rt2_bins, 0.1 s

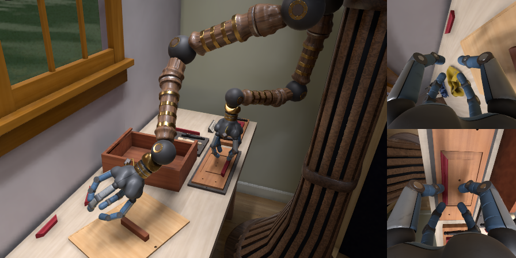R 342 99 83, 4 5 -100, 85 -53 1, 55, tips 0 -38 179, 37 0 178, 0 37 178, -37 0 179. L 517 733 146, 52 59 -62, 19 -79 -59, 50, tips 0 35 179, 35 0 178, 0 -34 179, -34 0 179. Base. Camera -123 1291 867, 42 -78 -46, -87 -49 5

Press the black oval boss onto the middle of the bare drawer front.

0 144 118 131 132 113 148 182 128 128 128 128 128 128 128 128 128 128 128 128 128 128 128 128 128 128 190 128 128 128 128 128 128 128 128 128 128 128 128 128 128 128
